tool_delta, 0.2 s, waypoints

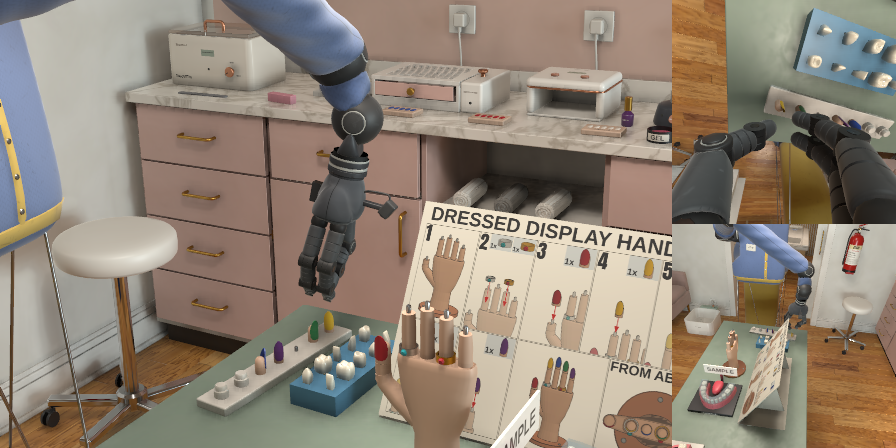R -36 616 1480, -21 98 -2, -37 -10 -92, 19, tips 0 -21 177, 15 19 178, -15 20 178. Camera 715, -1 33 94, 100 3 0

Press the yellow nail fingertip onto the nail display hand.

R499493515499499500499t500500500i500500500m500500500
